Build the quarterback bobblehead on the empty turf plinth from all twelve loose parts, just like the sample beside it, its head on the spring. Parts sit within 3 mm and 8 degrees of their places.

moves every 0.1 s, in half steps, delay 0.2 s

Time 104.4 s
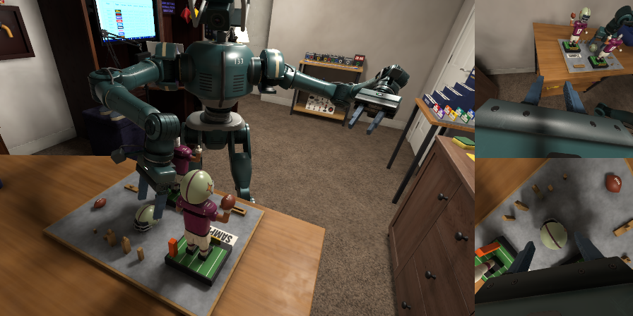C531 R455610367482597483433501574078e410553429 L589562403441554439428500570040e619566504

R496524496
R496516497
R497508499
hold
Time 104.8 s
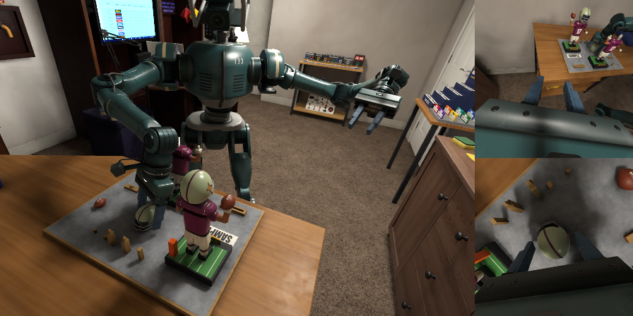C531 R454618366482597483433501574078e411557429 L589562403441554439428500570040e619566504

hold
R500500500500500500460
R500500500500500500460
R500500500500500500460
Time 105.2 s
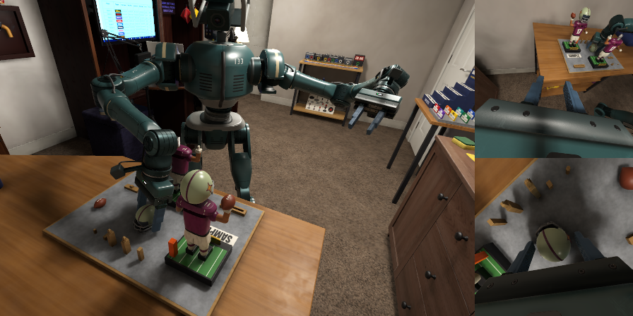C531 R454619366482597483433501574078e411557429 L589562403441554439428500570040e619566504

R500500500500500500460
R500500500500500500460
R500500500500500500490
R500500500500500500490
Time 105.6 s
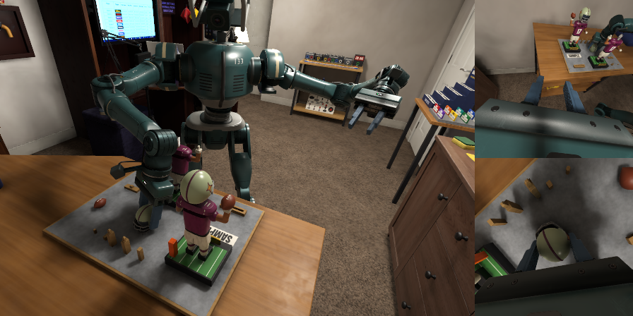C531 R454619366482597483433501574056e411557429 L589562403441554439428500570040e619566504

R500500500500500500490
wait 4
R500490500
R500482500500498500500
R502472499500484500500
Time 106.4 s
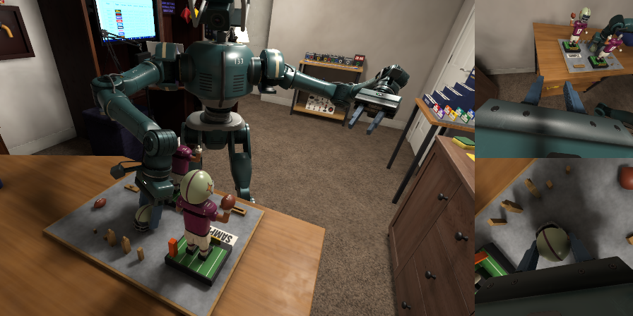C531 R454619366482597483433501574055e411557429 L589562403441554439428500570040e619566504

R506470499500470500500
R509468500500462500500
R511470499500462500500
R511468499500462500500
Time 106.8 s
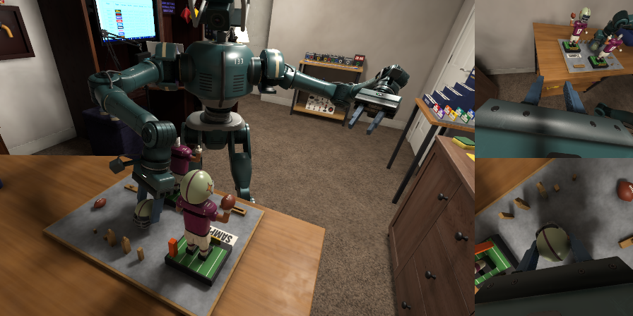C531 R454613365485597480423501564055e409555429 L589562403441554439428500570040e619566504

R513470500500462500500
R514470502500462500500
R514472502500462500500
R513470500500462500500
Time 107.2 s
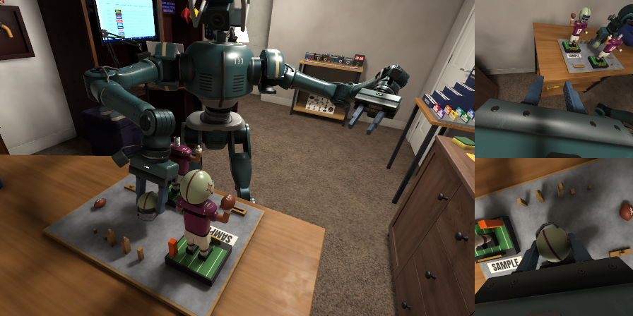C531 R457607366490597476408501540055e406552430 L589562403441554439428500570040e619566504

R516472501500462500500
R516472501500462500500
R516472501500462500500e496486502
R514472502500462500500e496480502
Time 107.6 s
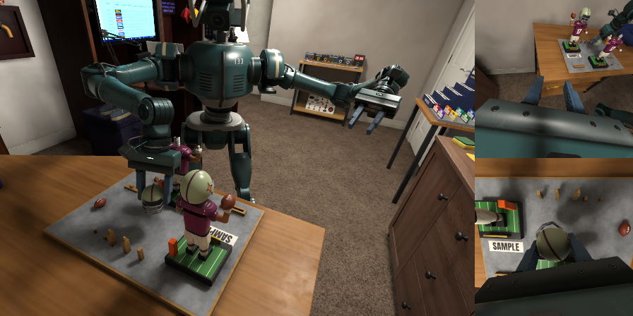C531 R460601366497597474401501513055e405550431 L589562403441554439428500570040e619566504

R515472504500462500500e496486502
R517472503500462500500e500494500
R517472503500462500500e502494499
R517472503500462500500e499490503
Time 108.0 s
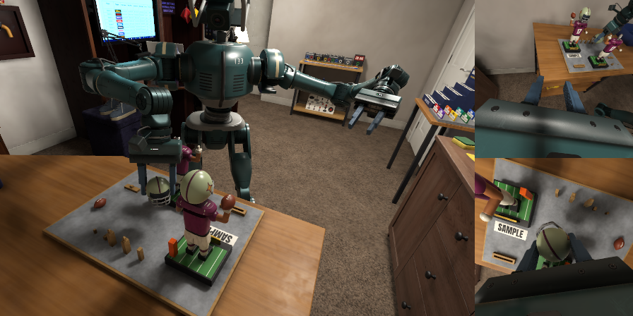C531 R463595366504597474401501486055e404547431 L589562403441554439428500570040e619566504

R517472503500462500500
R517472503500460500500
R517472503500460500500
R515472504500462500500
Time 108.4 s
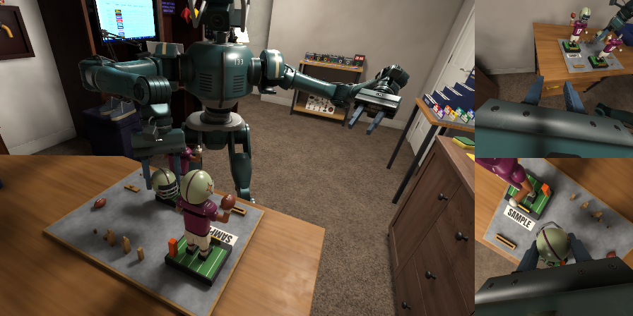C531 R466590367511597476409500459055e404545431 L589562403441554439428500570040e619567503

R517472503500462500500
R518472504500462500500
R516472505500462500500
R514470506500462500500
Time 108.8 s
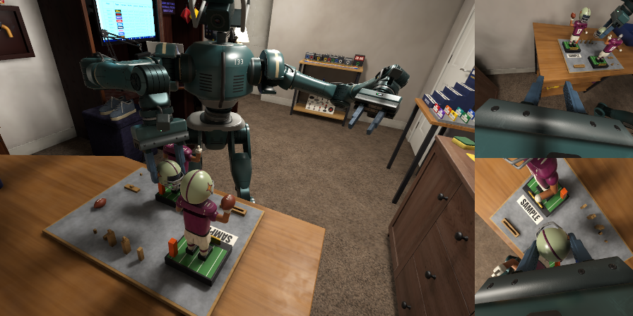C531 R470584368517596480424500435055e406544431 L589562403441554439428500570040e619567503

R514470506500462500500
R513472507500462500500
R512472510500462500500
R511472512500462500500
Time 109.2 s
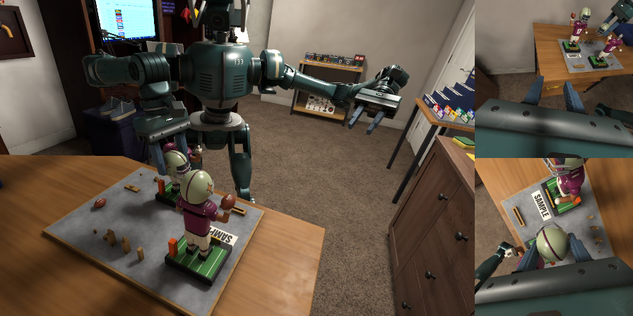C531 R473578369522596486445500417055e408542430 L589562403441554439428500570040e619567503

R510472515500462500500
R507472514500462500500
R505472515502460499500
R503474519502462499500
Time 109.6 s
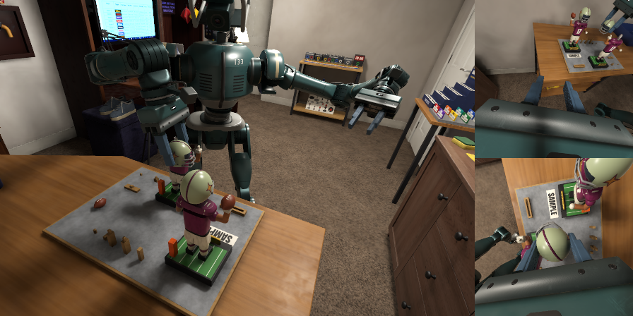C531 R475572372525596492470500405055e411540430 L589562403441554439428500570040e619567503

R502474521500462500500
R500476522498462501500
R497478526500460500500
R496480527500462500500
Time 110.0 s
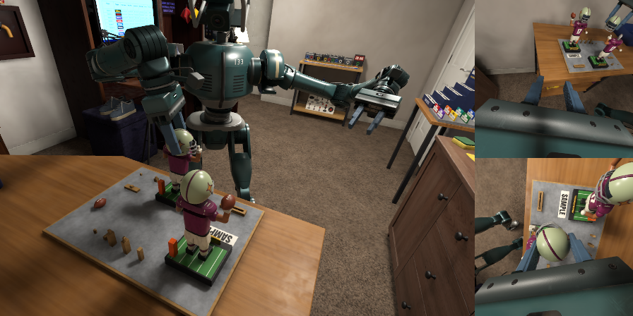C531 R475567376527596499498500400055e412538429 L589562403441554439428500570040e619567503

R491480527500462500500
R491484527500462500500
R489486528502462499500
R489486528502462499500
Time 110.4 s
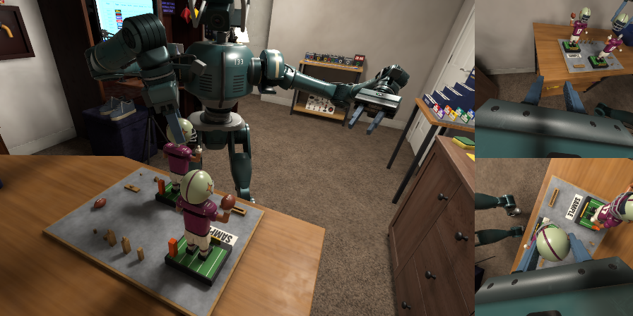C531 R474562381526596506525499403055e412537430 L589562403441554439428500570040e619567503

R488486529500462500500
R488488530501462502500e491486505
R488490530501462502500e488478508
R489498528500462500500e487478509
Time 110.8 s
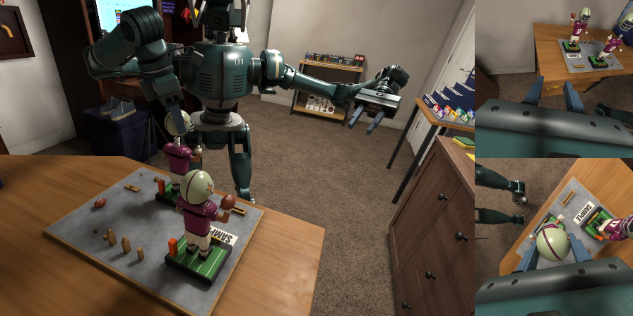C531 R472560387524596513551499414055e410536430 L589562403441554439428500570040e619567503

R489508523500464500500e487486509
R493518513500476500500e487498506
R498524505
R500522500
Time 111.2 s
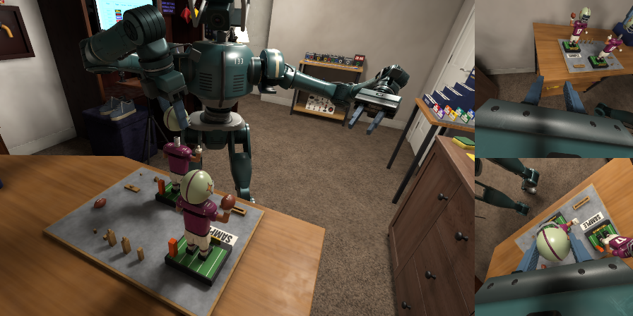C531 R469560393519596518572499430055e408532432 L589562403441554439428500570040e619566504

R500514500
R500506500
hold
R500500500
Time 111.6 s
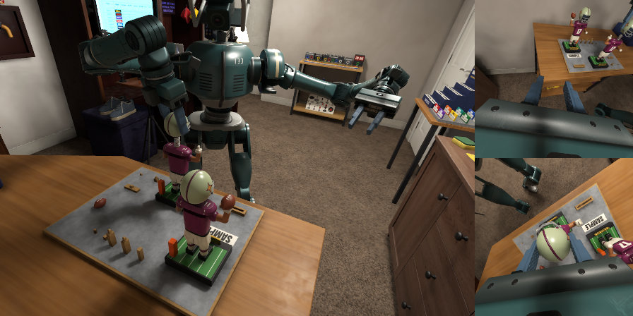C531 R469564393518596519573499431055e406534432 L589562403441554439428500570040e619566504

R500500500
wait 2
R498504501
R498510501500498500500
R497510499
R497508499
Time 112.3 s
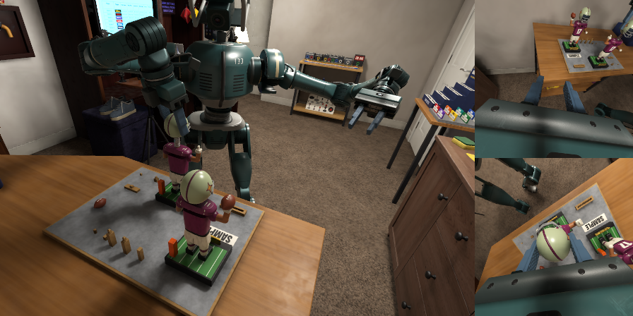C531 R469565393518596519573499431055e406534432 L589562403441554439428500570040e619566504

R500508500
R501510502
R500508500
hold
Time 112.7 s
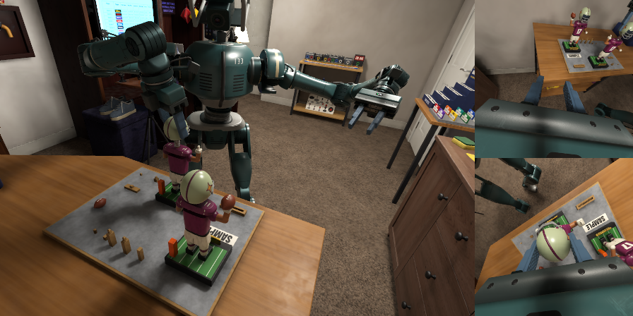C531 R469567393518596519573499432055e405535432 L589562403441554439428500570040e619566504

hold
hold
R501506502
R501514502
R500518500
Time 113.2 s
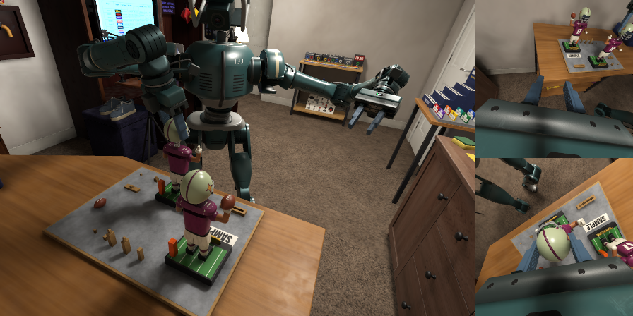C531 R469568393518596519573499432055e405536432 L589562403441554439428500570040e619566504

R500516500
R500510500
R500506500
hold
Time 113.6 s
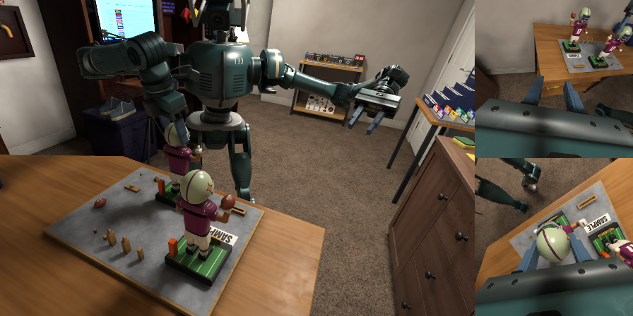C531 R469571393518596519573499432055e404537432 L589562403441554439428500570040e619566504

hold
hold
R500500500500500500515
hold
hold
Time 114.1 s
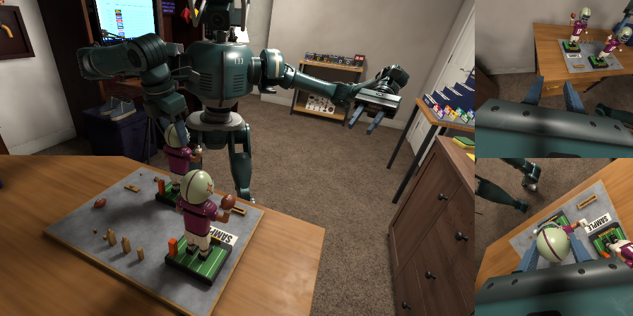C531 R469572393518596519573499432055e404538432 L589562403441554439428500570040e619566504

hold
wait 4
R496484497
R495468494500502500500
R494448492502512499500
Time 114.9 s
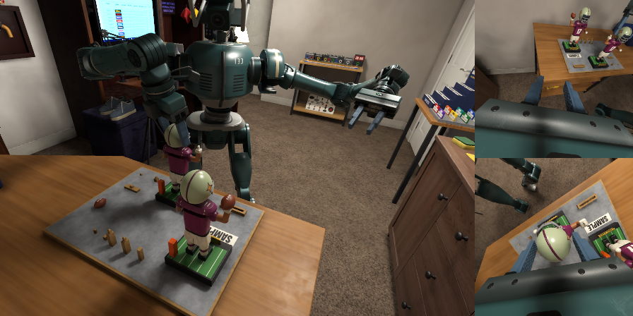C531 R469572393518596519573499432070e404538432 L589562403441554439428500570040e619566504

R493440490503524496500
R487438493503534496500
R479450497503538496476
R464466500504538496500
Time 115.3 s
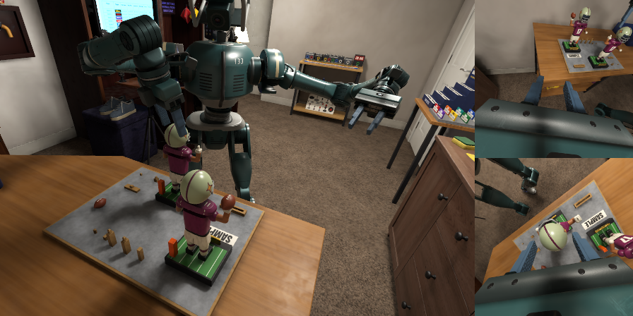C531 R468562391521596518567499426070e405534432 L589562403441554439428500570040e619566504

R452480502504538494500
R445490501502540495500
R443496502502540495500
R443500502502538495500
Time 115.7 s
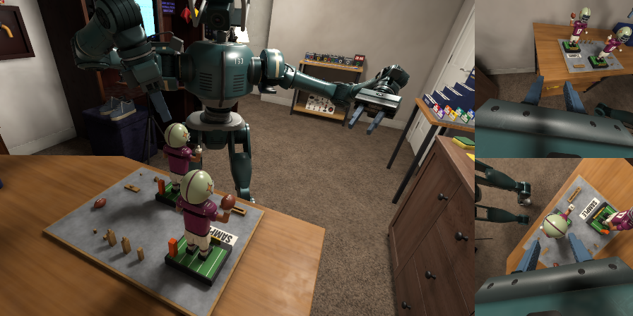C531 R461554391528595514545500411051e399532436 L589562403441554439428500570040e619566504

R442500500502538495500e445504537
R442500500502538495500
R444498499500538496500
R444500499500538496500
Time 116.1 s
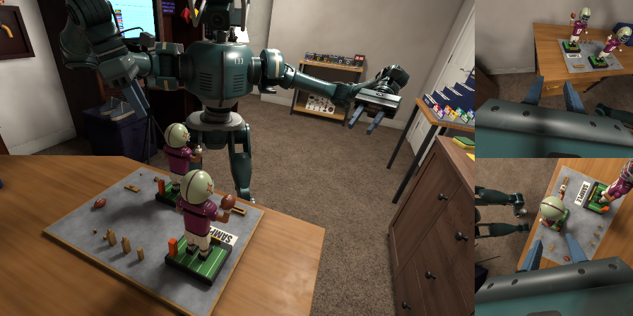C531 R449554391535594506518500402046e387533442 L589562403441554439428500570040e619566504

R442500500500538496500
R440504501500538496500
R442508500499538494500
R444516499499538494500
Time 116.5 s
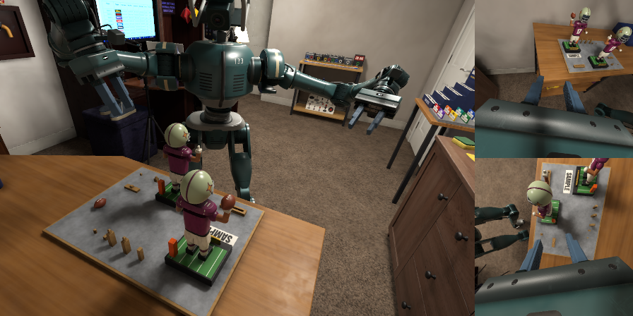C531 R437554391538592496490500401046e377535450 L589562403441554439428500570040e619566504

R448526499498540496500
R457538499498538496500
R465546497497538495500
R474552497497538495500
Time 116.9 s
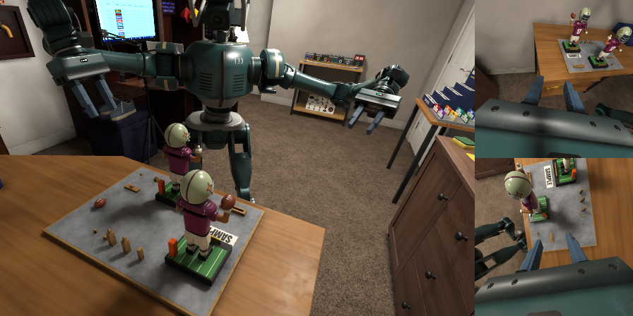C531 R425557391539591484462500407046e369539459 L589562403441554439428500570040e619566504

R483556497497538495500
R489558496496538497500
R494558496496540497500
R496560497496540496500
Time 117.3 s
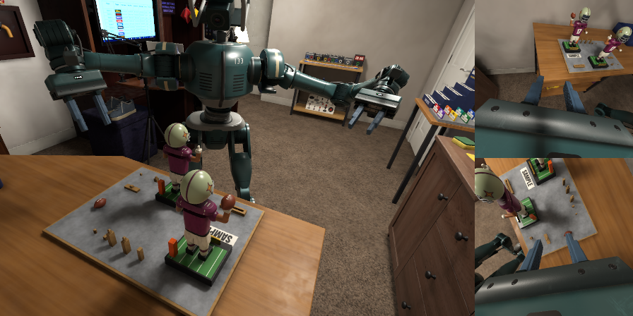C531 R420567390537589472439500421046e363544467 L589562403441554439428500570040e619566504

R498560496496538496500
R498558496495538498500
R496558496495538498500
R496558496495540498500
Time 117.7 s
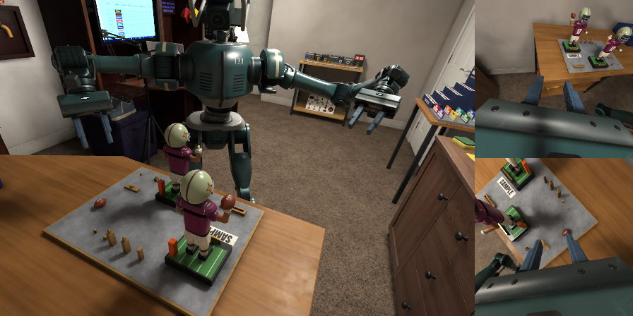C531 R419580389529587460419500442046e360547473 L589562403441554439428500570040e619566504

R496560496496540497500
R496558497495538498500
R496560496495538498500e504506489
R495558494495540498500e506506481
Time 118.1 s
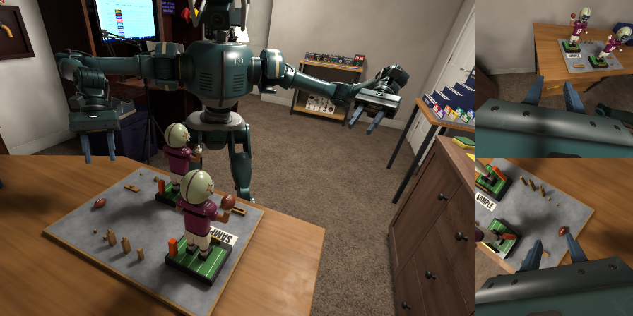C531 R418592388517585450406500467046e360550474 L589562403441554439428500570040e619566504

R493558490495540498500e511508477
R494554487496536500500e514510470
R494548483496530500500
R496532484497518499500
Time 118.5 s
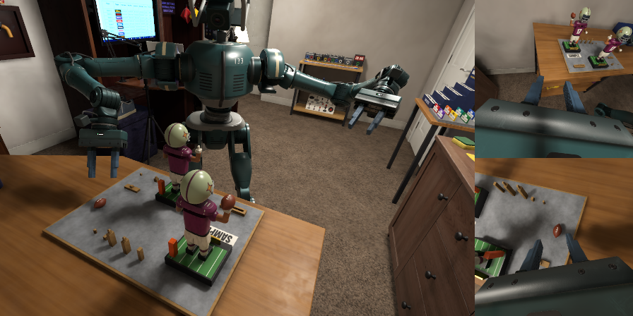C531 R417604386503583444400500494046e361551471 L589562403441554439428500570040e619566504

R497520490
R499508494
hold
hold
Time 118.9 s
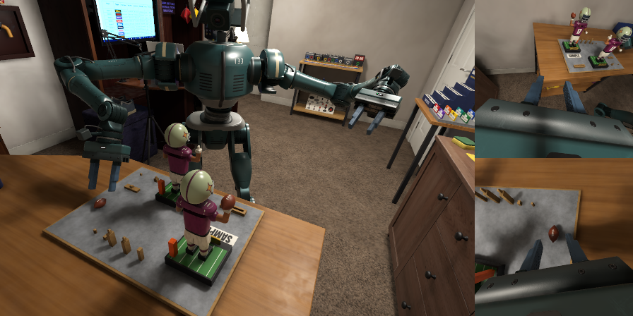C531 R416612383496582443400501509046e364553466 L589562403441554439428500570040e619566504

hold
R499514489499500503500
R497530477
R498536474
R498528479
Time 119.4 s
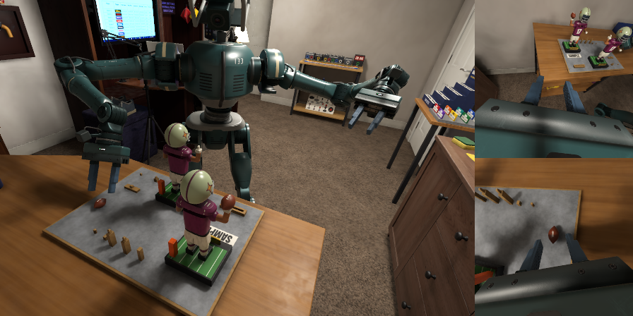C531 R416613382495582442400500509046e364553465 L589562403441554439428500570040e619566504

R500520487
R500514491
R500508496
hold
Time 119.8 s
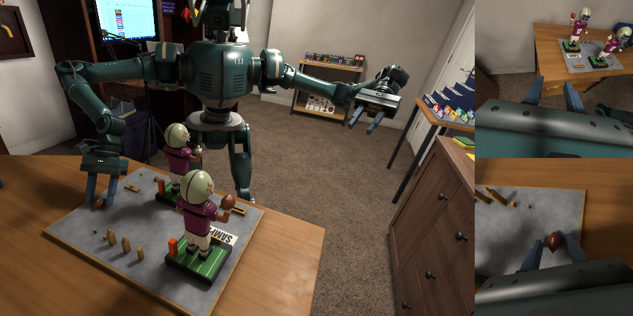C531 R416619378495582442400500509046e366555462 L589562403441554439428500570040e619566504

hold
R500500500500500500460
R500500500500500500460
R500500500500500500460
R500500500500500500464
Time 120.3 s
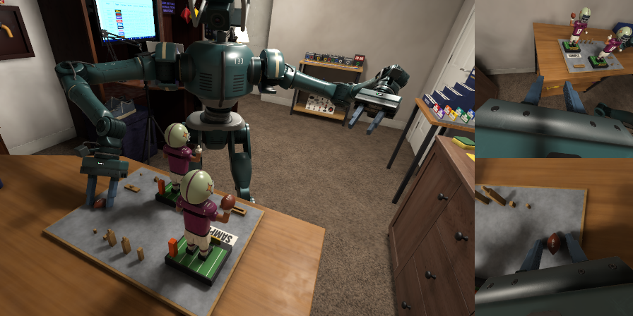C531 R416620377495582442400500509045e367556461 L589562403441554439428500570040e619566504

hold
hold
hold
hold
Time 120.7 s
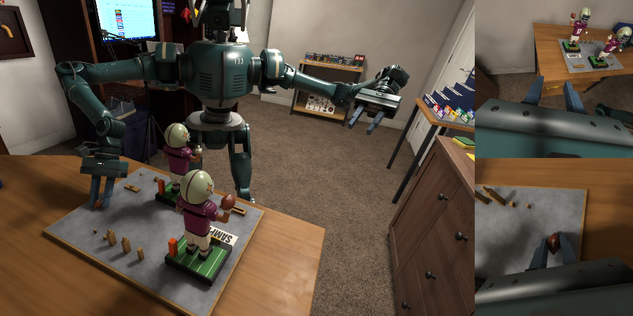C531 R416620377495582442400500509024e367556461 L589562403441554439428500570040e619566504

R500492500
R500480500
R505464497
R513450494
R531430486500502500500e511478481
R546414481e520474468
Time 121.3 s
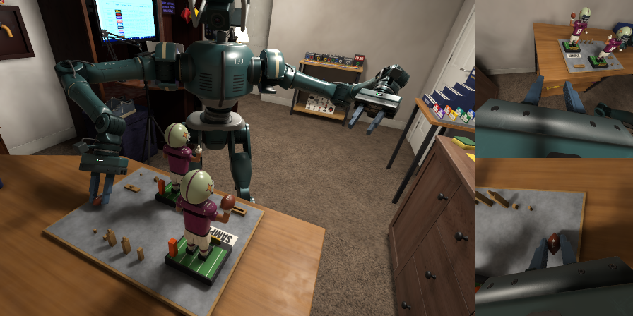C531 R416617377495582442400500509024e366555461 L589562403441554439428500570040e619566504

R557408476500502500500e534470456
R559412475e537470454
R559412475500504500500e540466455
R562412476
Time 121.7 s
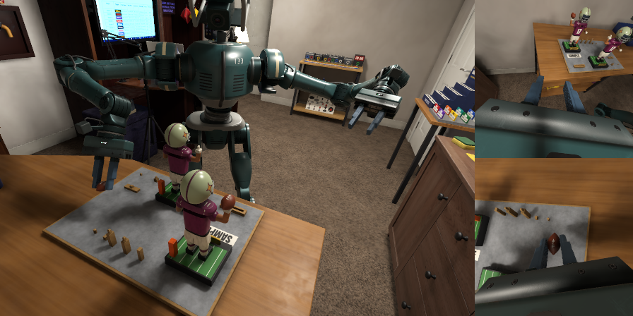C531 R424600374494582443400500510024e370550456 L589562403441554439428500570040e619566504

R562412476
R562414476500502500500
R566416480
R572422488500502500500
